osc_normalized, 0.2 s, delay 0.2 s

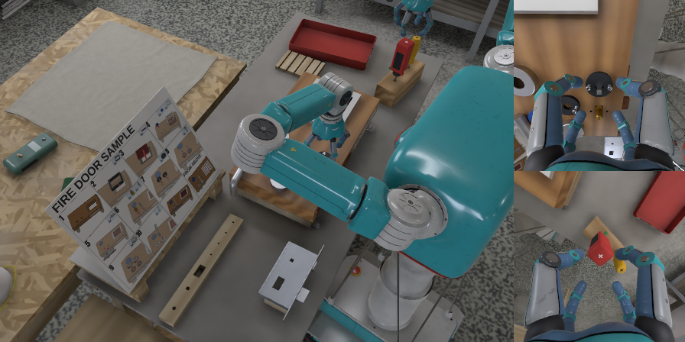R 349 -406 283, -1 1 -100, -5 -100 -1, 61, tips 0 -37 123, 38 0 123, 0 38 123, -37 0 123. L 335 53 171, 0 0 -100, -59 -81 0, 65, tips 0 39 123, 39 0 124, 0 -39 124, -39 0 123. Base. Camera -56 842 1229, 37 -47 -80, -79 -62 -1

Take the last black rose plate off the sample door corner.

[0.000, 0.000, 0.000, 0.000, 0.000, 0.000, 0.02, 0.000, 0.000, 0.000, 0.000, 0.000, 0.000, 0.000, 0.000, 0.000, 0.000, 0.000, 0.000, -0.001, -0.002, -0.022, 0.000, 0.000, 0.000, -0.02, 0.000, 0.000, 0.000, 0.000, 0.000, 0.000, 0.000, 0.000, 0.000, 0.000, 0.000, 0.000, 0.000, 0.000, 0.000]
